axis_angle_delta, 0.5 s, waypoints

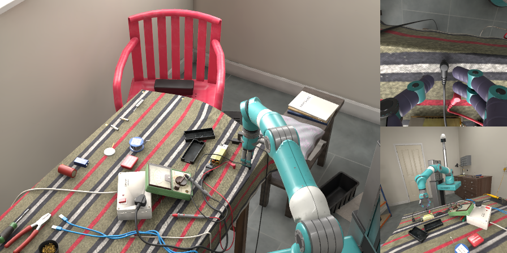R 59 -540 43, -1 0 -100, 59 81 0, 19, tips 0 -17 122, 10 16 123, -10 16 123. Camera 571 796 1430, -17 -74 -65, -97 23 -1

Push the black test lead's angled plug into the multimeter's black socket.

position: 0.1 0.0 -2.3; rotation: 0.17 -0.05 0.98 2.6; gripper: 0.9; thumb: 0.0 0.6 0.0; index: 0.0 -0.5 0.0; middle: 0.0 -0.5 0.0
